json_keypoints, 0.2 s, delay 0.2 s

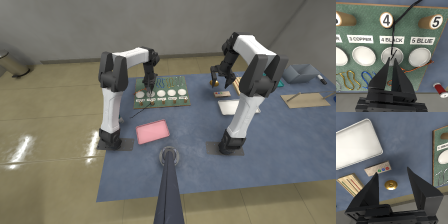R 401 -292 110, -5 4 -100, 0 100 4, 75. L 412 144 28, -4 1 -100, 5 100 1, 12. Camera -93 3 620, 51 2 -86, 4 -100 0
{"right": {"points": [406.1, -296.3, 230.0, 400.6, -339.3, 108.4, 400.8, -244.4, 111.9]}, "left": {"points": [416.6, 142.2, 148.1, 412.8, 159.6, 28.4, 411.0, 127.5, 28.1]}}

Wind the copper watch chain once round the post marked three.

{"right": {"points": [406.1, -296.2, 230.0, 400.6, -339.2, 108.4, 400.8, -244.3, 111.9]}, "left": {"points": [433.5, 159.2, 191.5, 427.2, 177.2, 71.4, 441.5, 139.7, 71.7]}}
